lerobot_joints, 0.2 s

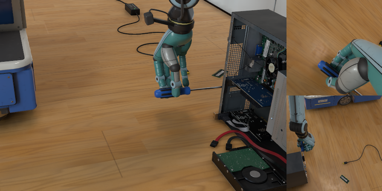R joints -74 86 22 52 18 25 -128, 439 612 94, 48 4 -88, -87 -8 -48, 19, tips 18 38 148, 25 75 149, 5 74 149, -15 72 145, -33 71 130. Camera 1283 236 573, -83 29 -47, 32 95 3
{"j1.pos": -73.7, "j2.pos": 85.9, "j3.pos": 21.6, "j4.pos": 51.7, "j5.pos": 18.0, "j6.pos": 25.1, "j7.pos": -128.1, "grip.pos": 16, "thumb_x.pos": 18.4, "thumb_y.pos": 38.1, "thumb_z.pos": 148.0, "index_x.pos": 25.4, "index_y.pos": 75.0, "index_z.pos": 149.5, "middle_x.pos": 4.8, "middle_y.pos": 74.0, "middle_z.pos": 149.5, "ring_x.pos": -14.7, "ring_y.pos": 71.6, "ring_z.pos": 144.9, "little_x.pos": -32.6, "little_y.pos": 71.2, "little_z.pos": 129.9}

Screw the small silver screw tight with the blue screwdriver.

{"j1.pos": -70.1, "j2.pos": 87.0, "j3.pos": 21.8, "j4.pos": 48.2, "j5.pos": 31.1, "j6.pos": 33.2, "j7.pos": -142.9, "grip.pos": 3, "thumb_x.pos": 18.3, "thumb_y.pos": 51.1, "thumb_z.pos": 144.0, "index_x.pos": 25.0, "index_y.pos": 67.6, "index_z.pos": 147.5, "middle_x.pos": 4.6, "middle_y.pos": 68.7, "middle_z.pos": 147.2, "ring_x.pos": -14.2, "ring_y.pos": 69.8, "ring_z.pos": 144.5, "little_x.pos": -32.5, "little_y.pos": 71.2, "little_z.pos": 129.9}
